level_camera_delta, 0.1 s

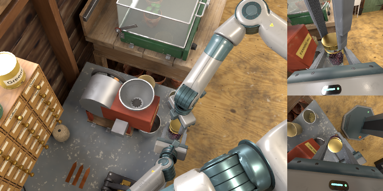R 159 1153 462, 0 100 0, 43 0 -90, 60. L 163 1226 474, 26 50 83, 95 0 -30, 70. Camera 1386, 1 89 46, 100 -1 0

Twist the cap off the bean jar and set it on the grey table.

R500487501500500500490 L500500500500500500490
